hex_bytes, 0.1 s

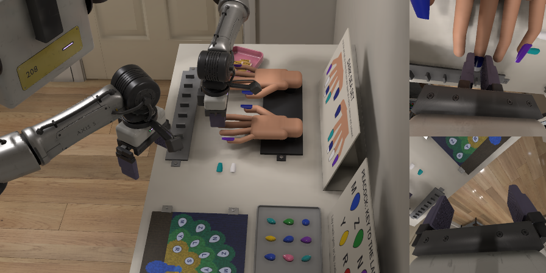R -178 957 1003, 0 100 0, -58 0 -81, 94. L -37 1169 1350, 0 100 0, -11 0 -99, 15. Base. Camera 1232, -4 67 74, 100 6 0

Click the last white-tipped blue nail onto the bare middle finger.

800800800800800800000800800800800800800AED800800800
